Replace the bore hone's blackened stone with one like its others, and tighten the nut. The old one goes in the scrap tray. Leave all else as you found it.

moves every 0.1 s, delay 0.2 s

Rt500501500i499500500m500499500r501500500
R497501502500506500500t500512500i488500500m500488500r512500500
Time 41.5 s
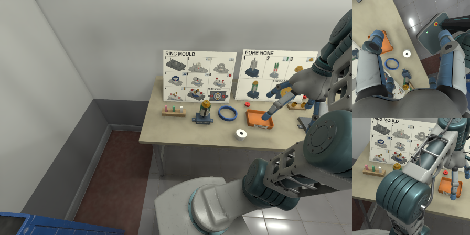C550 R601592337500600500404500472160t500407658i593500658m500593658r407500658e568547276

R492502505500516500500
R486503510500529500500t500511499i489500499m500489499r511500499
R481505515500541500500t500511499i490500499m500490499r510500499
R477507518500548500500t500512500i489500500m500489500r511500500
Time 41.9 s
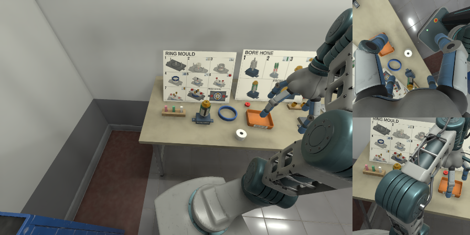C550 R599593338500600500401500488146t500418658i583500658m500583658r417500658e567547276

R475507519500552500500t500513500i488500500m500488500r512500500
R474506518500554500500t500513500i488500500m500488500r512500500
R474506519500555500500t500512500i488500500m500488500r512500500
R474507519500555501500t500512500i488500500m500488500r512500500
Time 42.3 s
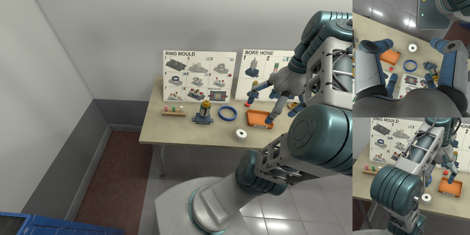C550 R589596346500600500417500556118t500433657i570500658m500570658r430500658e563548280

R474507519500554501500t500512500i488500500m500488500r512500500
R475507518500554500500t500512500i488500500m500488500r512500500e489500512
R475507519500555500500t500512500i488500500m500488500r512500500
R475507519500555500500t500512500i488500500m500488500r512500500
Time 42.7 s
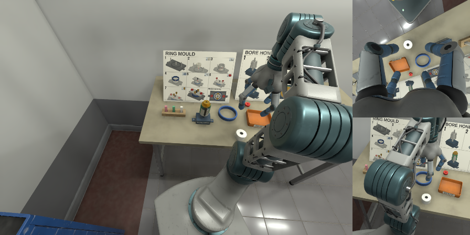C550 R578599354500600500483500599088t500449657i556500658m500556658r444500658e558548286

R474506519500554500500t500512500i488500500m500488500r512500500
R474506518500554500500t500505500i488500500m500488500r512500500
R474506518500554500500t500505500i494500500m500494500r506500500
R474507519500554499500i494500500m500494500r506500500e480499515
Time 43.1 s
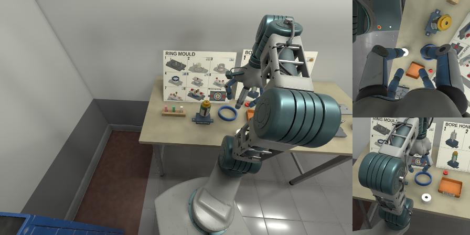C550 R567602362500600500559501581059t500464657i542500658m500542658r458500658e552548292

R474507519500554499500t500503499i495500499m500495499r505500499e478499515
R475506518501555499500t500508497i487500496m500487496r513500496e477499515
R474506518501554500500t500499500i499500500m500499500r501500500e477499515
R474507519501554500500t500498501e479499515
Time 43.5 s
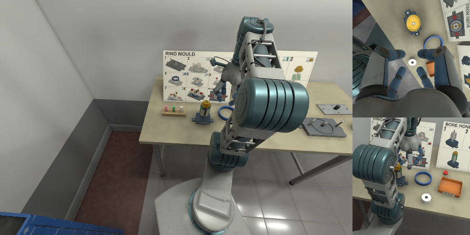C550 R556605370500600499599500513047t500467657i534500657m500534657r466500657e544547299

R475507518500554500500
R477508517500550500500
R480510515501544500500
R487513510501530500500
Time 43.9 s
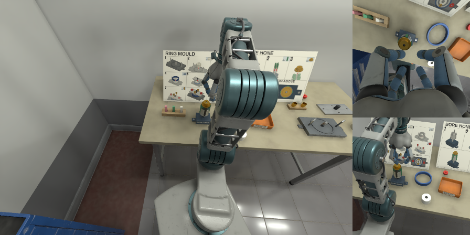C550 R546608378500600499579499439047t500467657i533500657m500533657r467500657e535547306

R493516505501514500500
R498513501500504500500
R500506500
hold
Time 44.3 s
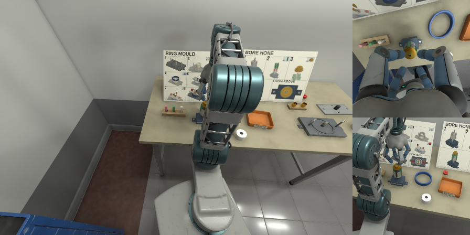C550 R541613381500600500552500415048t500467657i533500657m500533657r467500657e530547310

hold
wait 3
R499511500i499500500m500499500r501500500
R498521501t500504499i494500498m500494498r506500498
R497523501t500499500i499500500m500499500r501500500
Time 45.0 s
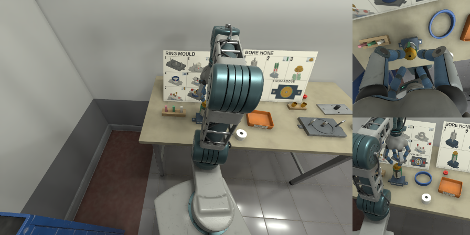C550 R541614381500600500552500414048t500467657i534500657m500533657r467500657e530547310

R498518501t500504499i494500498m500494498r506500498
R499510500t500503501i497500501m500497501r503500501
R500504500t500510501i490500501m500490501r510500501
R500502500t500510501i491500501m500491501r509500501
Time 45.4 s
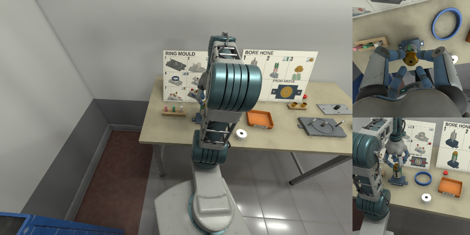C550 R540623382500600499552499415043t500468657i530500657m500530657r470500657e529547312

R500501500501497500500t500512500i489500500m500489500r511500500
R500501500500482500500t500506497i492500496m500492496r509500496
R500501500500465500500t500514491i478500487m500478487r522500487
R500502500500452500500t500522485i466500477m500466477r534500477e514500499
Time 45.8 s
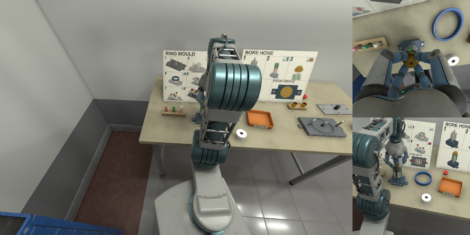C550 R540624382500600500552500415028t500476659i523500658m500523658r476500658e529547311

R500500500500446500500t500522486i466500477m500466477r534500477
R500500500500443500500i467500478
R500500500500443500500t500522488
R500500500500443501500
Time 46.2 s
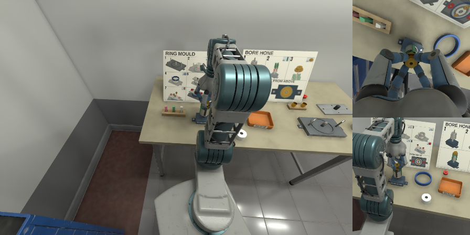C550 R540624382500600500589500454025t500478657i522500657m500522657r478500657e534547311

R501500500500443501500
R500500500500443500500
R500500500500443500500
R500500500499443500500
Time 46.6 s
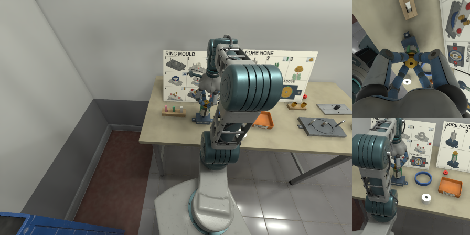C550 R540624382500600500594500534025t500478657i522500657m500522657r478500657e539547311

R500500500499443500500e515500502
R500500500500444500500
R501500500500443501500
R500500500499443500500
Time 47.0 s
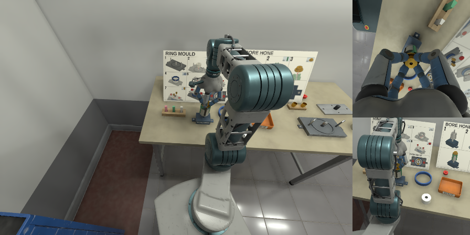C550 R540624382500600500537500593025t500478657i522500657m500522657r478500657e544547311

R500500500500443500500
R500500500500444500500
R500500500500444500500
R500500500500443500500
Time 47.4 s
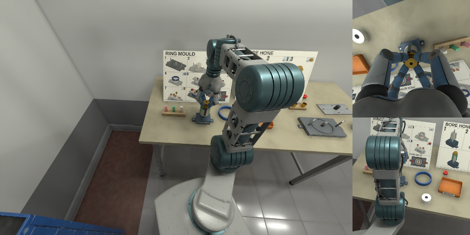C550 R540624382500600500447500585025t500478657i522500657m500522657r478500657e549547311

R500500500500443500500
R500500500500443499500
R500499500500443499500
R500499500500443500500
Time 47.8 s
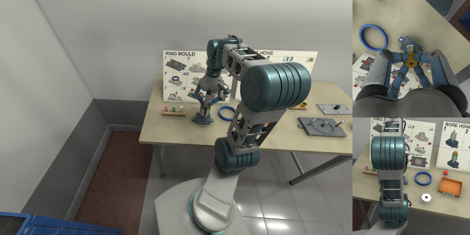C550 R540624382499600500404499528025t500478656i522500657m500522657r478500657e552547312

R500500500500444500500
R500499500500449500500
R500499500500456500500
R500500500501473500500t500521488
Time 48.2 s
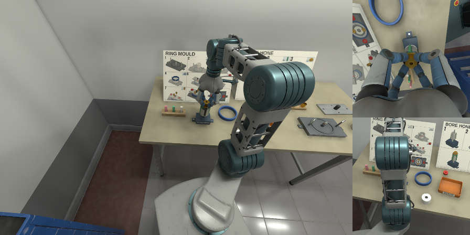C550 R540624382500600500420500440025t500478657i522500657m500522657r478500657e554547312

hold
R500500500500499500500t500519490i470501480m500469480r531501480
Rt500514493i476501486m500476486r524501486
Ri476501486
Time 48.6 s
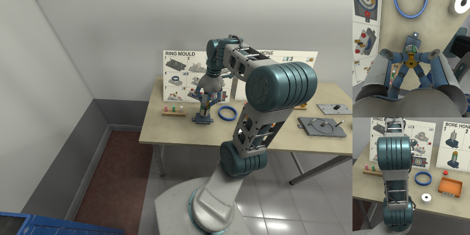C550 R540624382500600500452500412025t500478656i522500657m500522657r478500657e555547312

Rt500507497i487500494m500487494r513500494
R500499500500501500500t500501500i500500501m500499500r501500500
R500499500500502500500t500498500i502500500m500502500r498500500
R500500500500503500500t500496500i504500500m500504500r496500500
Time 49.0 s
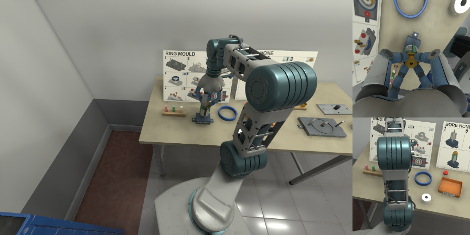C550 R540624382500600500452500412026t500477657i522500657m500522657r477500657e555547312

R500500500500513500500t500496499i504500499m500504499r496500499
R500500500500530500500
R500500500500545500500t500498500i503500500m500503500r497500500
R500500500500555500500
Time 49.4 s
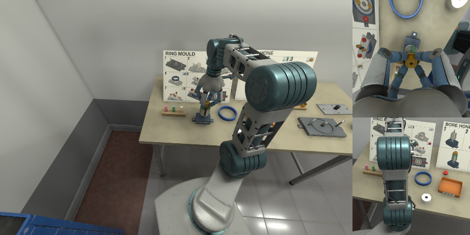C550 R540624382500600500444500417033t500474657i526500657m500526657r474500657e555547312

R500500500500560500500t500499501e497500499
R500500500500561500500t500499501
R500500500499561500500
R500500500499561500500i501500500m500501500
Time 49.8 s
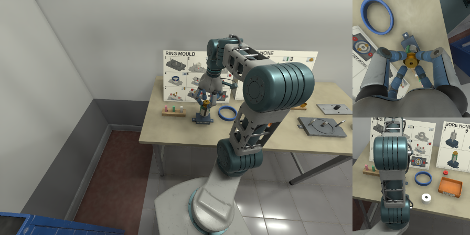C550 R540624382500600501401500489038t500471657i529500657m500528657r471500657e553547312

R500500500500561500500
R500500500500561500500
R500500500500561500500
R500500500500561500500
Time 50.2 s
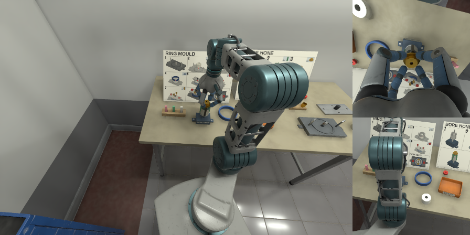C550 R540624382500600500429499571039t500471657i529500657m500529657r471500657e550547311

R500500500500561500500
R500500500499561500500
R500500500500561500500e491500500
R500500500500561500500
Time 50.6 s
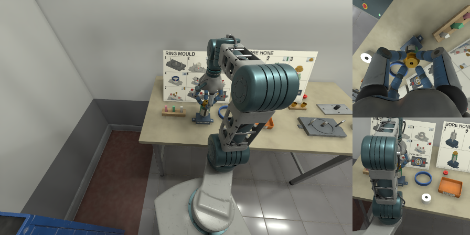C550 R540624382500600500511500599040t500471657i529500657m500529657r471500657e545547311

R500500500500561500500
R499500500500561500500
R499500500500561500500
R500500500500561500500
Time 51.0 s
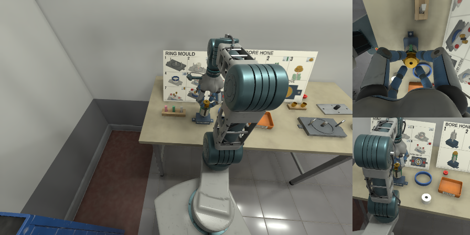C550 R540624382500600500585500553040t500471657i529500657m500529657r471500657e541547311

R500500500500561500500
R500500500500561500500e489500500
R500499500500558500500
R500500500500553499500
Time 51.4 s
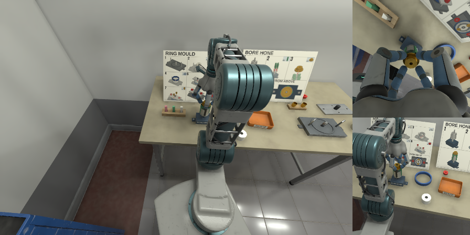C550 R540624382500600500594500467040t500471657i529500657m500529657r471500657e535547311

R500500500500539499500t500512500i489500500m500489500r511500500
R500500500500520500500
R500500500500495500500t500505500i492500500m500492500r508500500
R500500499500470500500t500503497i496500497m500495497r505500497
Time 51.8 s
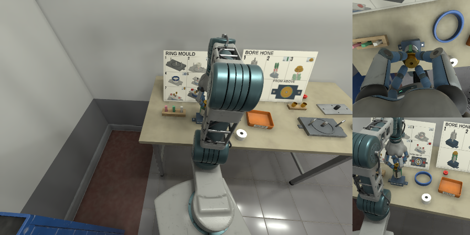C550 R540624382500600500554500416029t500476658i525500657m500525657r476500657e530547312

R500501499500451500500t500509494i488500492m500487492r514500492
R501501500500442500500t500514492i480500488m500479488r521500488
R501499500500439500500m500480489r520500489e517500499
R501499500500439500500m500481490
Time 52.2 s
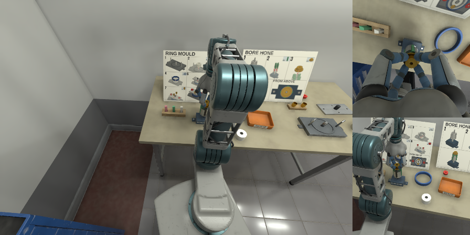C550 R540624382500600500586500450026t500478657i523500657m500523657r478500657e532547311

R501499500500439500500
R500499500500439500500
R500499500500439500500
R500499500500439501500
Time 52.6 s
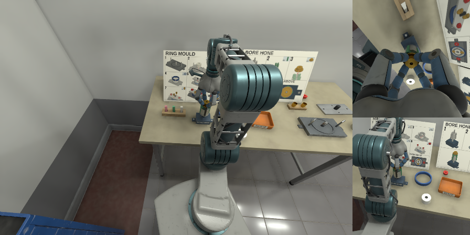C550 R540624382500600500593500536025t500478657i522500656m500522657r478500657e538547311

R500499500500438501500
R500499500500438500500
R500499500500439500500
R500499500500439500500
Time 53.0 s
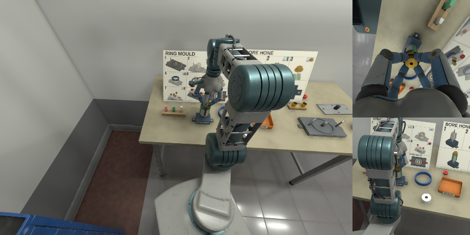C550 R540624382500600500540500592025t500478657i522500656m500522657r478500657e543547311

R500499500500439500500
R500499500500439500500
R500499500500439500500
R500499500500439500500
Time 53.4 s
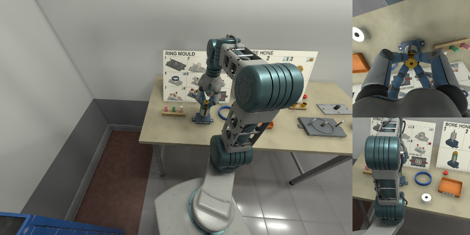C550 R540624382500600500444500583025t500478657i522500656m500522657r478500657e548547311

R500499500500439500500
R500499500500439500500
R500499500500439500500
R500499500500439500500
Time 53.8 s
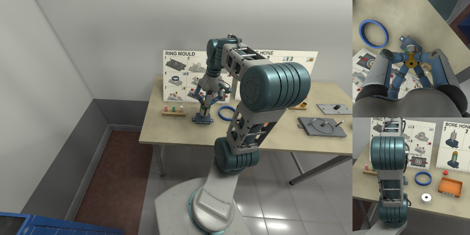C550 R540624382500600500400500508025t500478657i522500656m500522657r478500657e551547312

R500499500500441500500
R500499499500445500500
R500499499500459500500
R500499499500480500500
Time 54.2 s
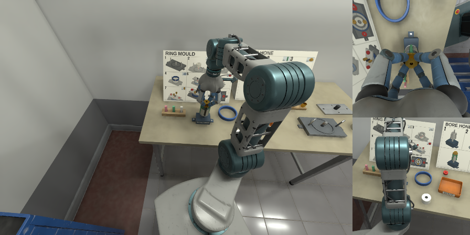C550 R540624382500600500430500429025t500478656i522500656m500522657r478500657e554547312

hold
hold
Rt500509496i486499493m500485492r515499492
R500499500500502500500t500503499i495500498m500495498r505500498
R500499500500503500500t500499500i501500500m500501500r499500500
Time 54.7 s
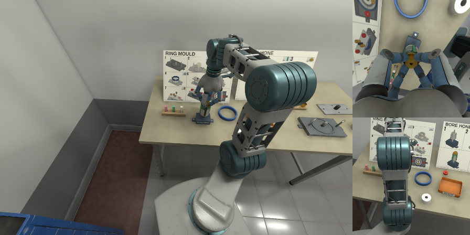C550 R540624382500600500452500412025t500478657i522500656m500522657r478500657e555547312

R500499500500506500500t500497500i503500500m500503500r497500500
R500499500500521500500t500496500i504500500m500504500r496500500
R500500500500538500500e500500500
R500500500500551500500t500498500
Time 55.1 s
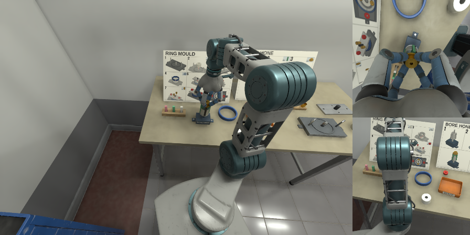C550 R540624382500600500448500415030t500476657i524500657m500525657r476500657e555547312

R501500500500558500500t500498500m500502500r498500500
R500500500500561500500t500498500i502500500r498500500
R500500500500561500500
R500500500499561500500i502500501
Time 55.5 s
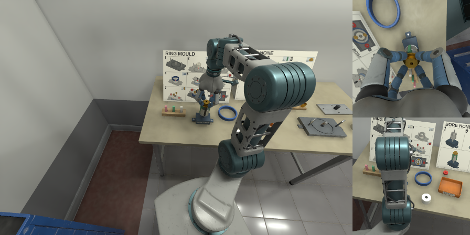C550 R540623382500600500406500467036t500473657i527500657m500528657r473500657e554547312

R500500500499561500500m500501501
R500500500500561500500t500499501
R500500499500561500500r499500500
R500500500500561500500
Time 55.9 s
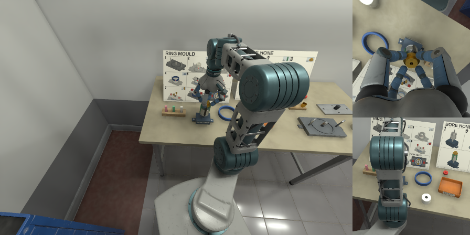C550 R540623382500600500410500544038t500471657i529500657m500529657r471500657e550547312

R500500500500561500500e493500500
R500500500500561500500
R500500500500561500500
R499500500500561500500
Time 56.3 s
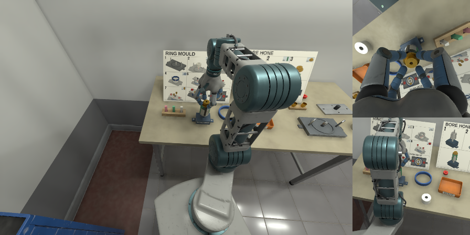C550 R540624382500600500489500599040t500470658i530500658m500530658r471500657e547547311

R500500500500561500500
R501499500500561500500
R500500500500561500500
R499500500500561500500
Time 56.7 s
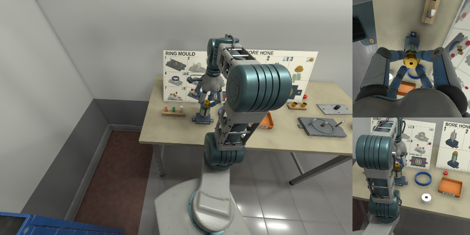C550 R540624382500600500571500571040t500470658i530500658m500530658r470500657e541547311

R500500500500561500500e490500500
R500500500500561500500
R500500500500560500500
R499500500500555500500
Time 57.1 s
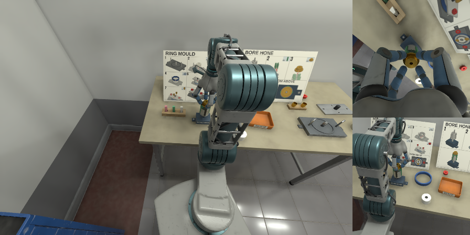C550 R540623382500600500599500489040t500470658i530500658m500530658r470500657e536547311

R500499500500547499500t500507500i494500500m500493500r505500501
R501499500500530499500t500513500i488500500m500487500r511500501
R500500500500509500500t500509500i488500500r512500500
R500500500500482500500t500501499i494500499m500497499r506500499
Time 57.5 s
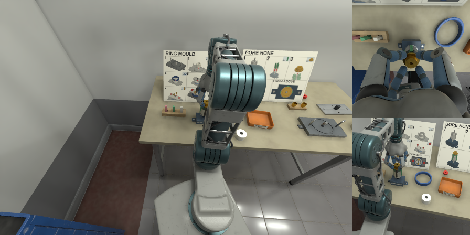C550 R540623382500600500561500421038t500472658i529500658m500528658r471500657e531547311

R500501499500459500500t500506497i494500497m500492496r506500497
R500501500500446500500t500512494i486500492m500484491r515500492
R500501500500441500500t500517492i478500488m500476488r522500488e517500498
R500500500500439500500t500518491i477500487m500475486r523500487
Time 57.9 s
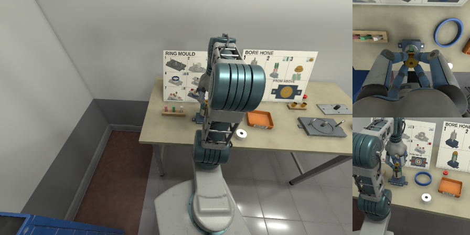C550 R540623382500600500574500433027t500477658i523500659m500523659r477500659e532547311

R500500500500438500500t500517492
R500500500500439500500m500476487
R501500500500439501500
R501500500500439501500
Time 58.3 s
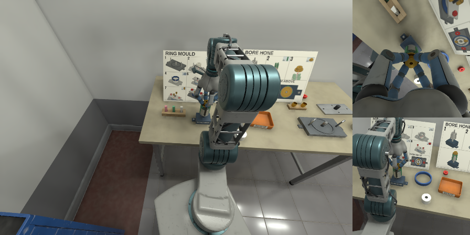C550 R540623382501600500599499514025t500478658i522500658m500522658r478500658e538547311

R501500500500439500500
R500500500500439500500
R500500500500439500500
R500500500500438500500
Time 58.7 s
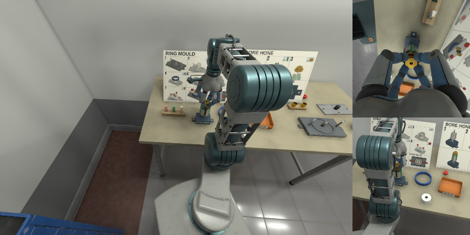C550 R540623382500600501551500586025t500478658i522500658m500522658r478500658e543547310

R500500500500439500500
R500500500500439500500
R500500500500439499500
R500500500500439499500
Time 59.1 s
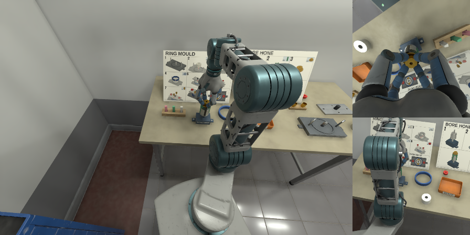C550 R540623382500600500464499593025t500478658i522500657m500522658r478500658e547547311

R500500500500439500500
R500500500500439500500
R500500500500439500500
R500500500500438500500
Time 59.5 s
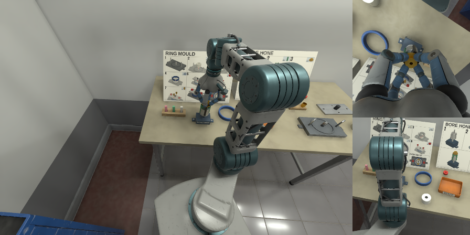C550 R540623382500600500405500530025t500478658i522500657m500522658r478500658e551547311

R500500500500439500500
R500500500500443500500
R500500500501450500500
R500500500501469500500
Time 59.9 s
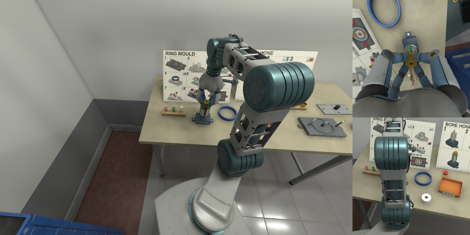C550 R540623382500600500417500444025t500478658i522500657m500522658r478500658e554547312

hold
hold
R500500500500500500500
hold
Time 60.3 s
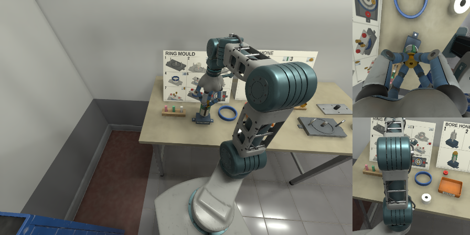C550 R540623382500600500452500412025t500478658i522500657m500522658r478500658e555547312

hold
R500500500500501500500t500508497i488500495m500487495r512500495
R500500500500502500500t500499500i499500500m500499500r499500500
R500500500500503500500t500498500i502500500m500502500r498500500
R500500500500506500500t500496500i504500500m500504500r496500500
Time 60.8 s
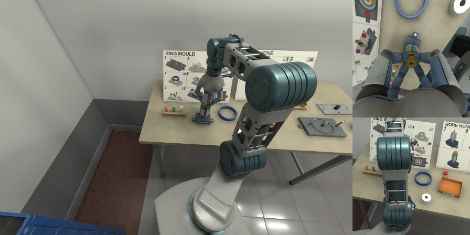C550 R540623382500600500452500412025t500478658i522500658m500522658r478500658e555547312

R500500500500521500500t500493499i507500499m500507499r494500499e502500500
R500500500500538500500r494500499
R500500500500551500500t500497500i504500500r497500500
R500500500500558500500i501500500m500501500
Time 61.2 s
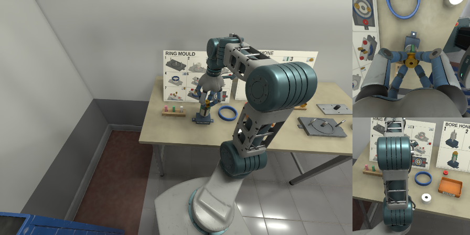C550 R540623382500600500433500425037t500472658i527500658m500528658r472500658e555547312

R500500500500561500500
R500500500500561500500
R500500500499561500500
R500500500499561500500
